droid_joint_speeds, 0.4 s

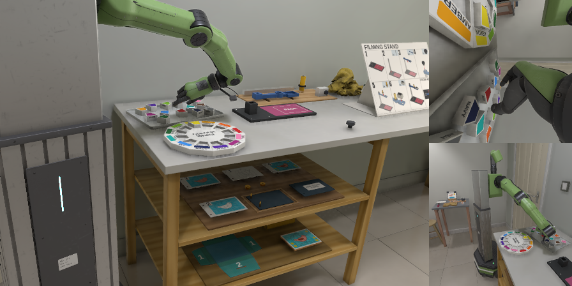R joints -53 76 43 92 -19, 212 -593 58, 76 12 -63, -9 99 7, 33, tips 15 13 124, 15 80 125, 6 44 74, -10 41 66. Torso joints 667. Base. Camera -967 233 488, 71 -60 -38, -63 -78 6

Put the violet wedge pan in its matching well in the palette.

[0.01, 0.00, -0.02, 0.03, -0.01, 0.65, 0.000, 0.000, 0.000, 0.000, 0.000, 0.000, 0.000, 0.000, 0.000, 0.000, 0.000, 0.000, 0.000, 0.000, 0.000, 0.000]
